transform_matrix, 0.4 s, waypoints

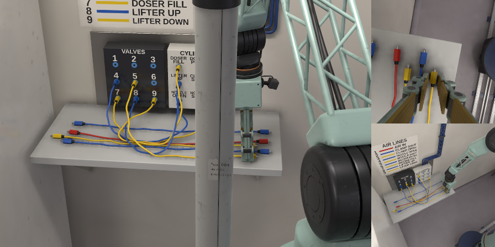R 703 156 25, 0 -6 -100, -100 -3 0, 22. Camera -681 175 856, 87 10 -48, 10 -99 -1
matrix: 0.026 -1.000 0.001 0.703 -0.998 -0.026 -0.060 0.156 0.060 0.000 -0.998 0.025; gripper: 0.022

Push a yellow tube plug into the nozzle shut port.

matrix: 0.027 -1.000 0.001 0.703 -0.998 -0.027 -0.061 0.156 0.061 0.001 -0.998 0.022; gripper: 0.000
